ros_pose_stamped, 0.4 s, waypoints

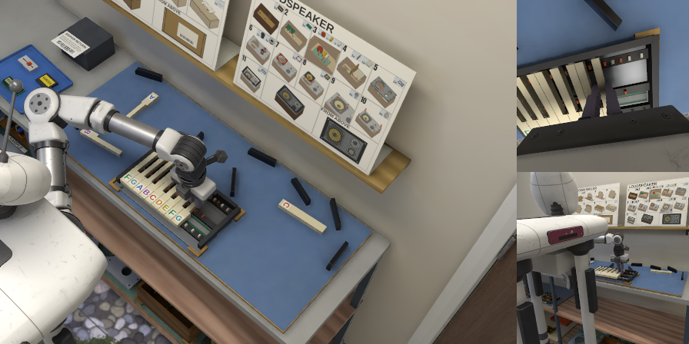R 598 -72 46, 11 0 -99, 0 -100 0, 11. Base. Camera -78 -715 1480, 48 33 -81, 65 -76 7
pose: {position: {x: 0.5984, y: -0.0720, z: 0.0462}, orientation: {x: 0.999, y: 0.003, z: 0.054, w: 0.002}}
gripper: {position: 0.0112}
base: {forward: 0.0000, left: 0.0000, turn_left: 0.000}

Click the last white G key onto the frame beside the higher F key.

pose: {position: {x: 0.5984, y: -0.0720, z: 0.0452}, orientation: {x: 0.999, y: 0.002, z: 0.053, w: 0.002}}
gripper: {position: 0.0262}
base: {forward: 0.0000, left: -0.0002, turn_left: 0.000}
